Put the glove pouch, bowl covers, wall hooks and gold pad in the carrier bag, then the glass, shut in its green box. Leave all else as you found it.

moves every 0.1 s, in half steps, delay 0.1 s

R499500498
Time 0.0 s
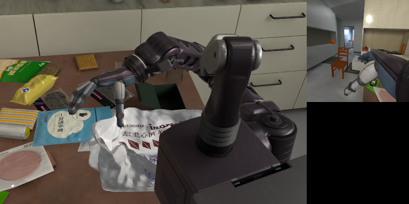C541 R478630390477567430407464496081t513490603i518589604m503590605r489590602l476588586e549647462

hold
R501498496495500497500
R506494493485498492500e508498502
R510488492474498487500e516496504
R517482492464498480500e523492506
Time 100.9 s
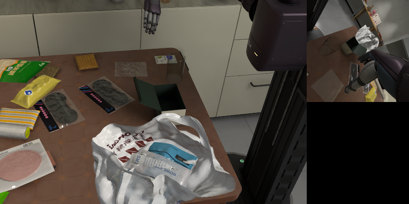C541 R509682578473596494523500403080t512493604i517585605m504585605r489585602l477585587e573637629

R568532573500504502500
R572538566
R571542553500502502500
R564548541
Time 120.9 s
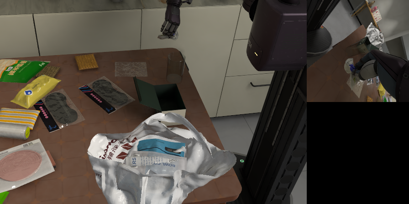C541 R528702595471595495516500401000t514533604i517546607m504536604r489538602l477540592e596643634

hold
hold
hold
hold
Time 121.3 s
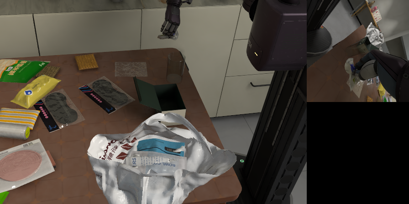C541 R528702595471595495516500401000t514533604i517547607m504536604r489538602l477540592e596643634

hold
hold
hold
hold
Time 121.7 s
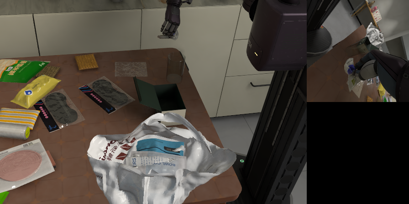C541 R528702595471595495516500401000t514533604i517546607m504536604r489538602l477540592e596643634

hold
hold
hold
Rt501514495
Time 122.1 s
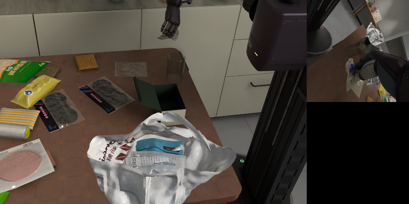C541 R528702595471595495516500401000t513534604i517546607m504537604r489538602l477540592e596643634

hold
hold
hold
hold
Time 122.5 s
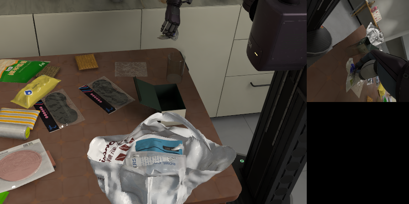C541 R528702595471595495516500401000t513535604i517547607m504536604r489538602l477540592e596643634

hold
hold
hold
hold
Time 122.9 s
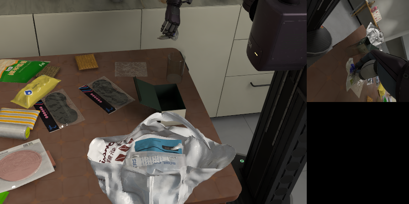C541 R528702595471595495516500401000t514535604i517547607m504536604r489538602l477540592e596643634

hold
hold
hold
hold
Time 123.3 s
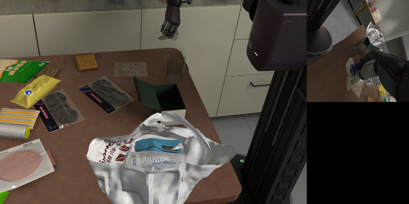C541 R528702595471595495516500401000t514535604i517547607m504536604r489538602l477540592e596643634

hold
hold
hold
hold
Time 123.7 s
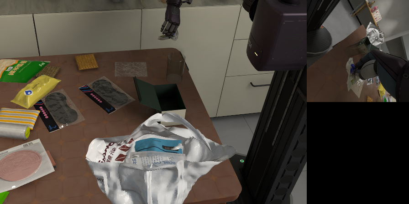C541 R528702595471595495516500401000t514535604i517548607m504536604r489538602l477540592e596643634

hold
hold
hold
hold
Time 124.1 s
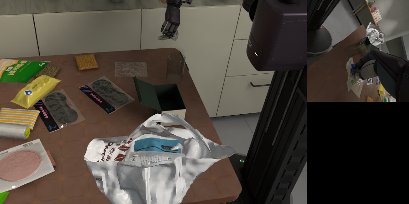C541 R528702595471595495516500401000t514535604i518548607m504536604r489538602l477540592e596643634

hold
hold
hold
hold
